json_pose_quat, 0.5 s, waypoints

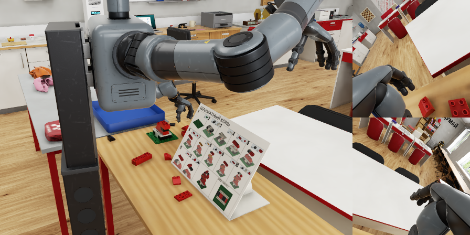R 554 -242 534, 1 0 -100, 100 0 1, 96, tips 17 -13 122, 29 106 123, 6 107 125, -18 107 121. L 431 497 68, -1 -1 -100, -91 -41 1, 58, tips 16 -9 123, 27 -84 124, 6 -84 125, -13 -40 67. Base. Camera -75 -977 760, 27 87 -40, 96 -30 0
{"right": {"position": [0.554, -0.242, 0.534], "rotation": [0.003, 0.706, 0.708, 0.003], "gripper": 0.096, "thumb": [0.017, -0.013, 0.122], "index": [0.029, 0.106, 0.123], "middle": [0.006, 0.107, 0.125], "ring": [-0.018, 0.107, 0.121]}, "left": {"position": [0.431, 0.497, 0.068], "rotation": [0.006, 0.841, -0.541, -0.002], "gripper": 0.058, "thumb": [0.016, -0.009, 0.123], "index": [0.027, -0.084, 0.124], "middle": [0.006, -0.084, 0.125], "ring": [-0.013, -0.040, 0.067]}, "base": [0.000, 0.000, 0.000]}

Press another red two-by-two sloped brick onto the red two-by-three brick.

{"right": {"position": [0.553, -0.243, 0.533]}, "left": {"position": [0.438, 0.499, 0.053], "rotation": [0.003, 0.848, -0.530, -0.003], "thumb": [0.016, -0.010, 0.123], "ring": [-0.013, -0.040, 0.066]}}
